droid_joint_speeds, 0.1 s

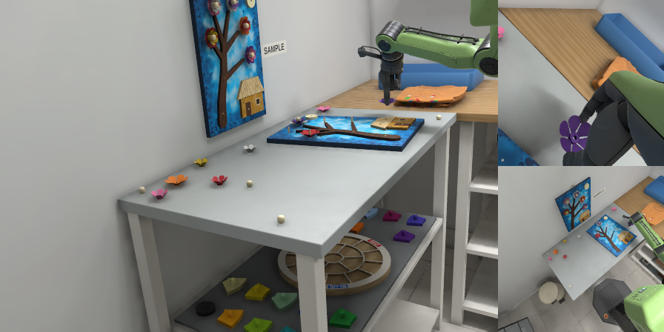R joints 16 34 88 -88 63, 511 -476 65, 0 0 -100, 37 -93 0, 27, tips 15 16 124, 15 74 125, 6 43 71, -10 41 64. Torso joints 733. Base. Camera -119 905 379, 63 -71 -32, -76 -64 -10

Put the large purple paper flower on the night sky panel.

[-0.44, 0.09, 0.64, -0.37, 0.42, 0.75, 0.000, 0.000, 0.000, 0.000, 0.000, 0.000, 0.000, 0.000, 0.000, 0.000, 0.000, 0.000, 0.000, 0.000, 0.000, 0.00]
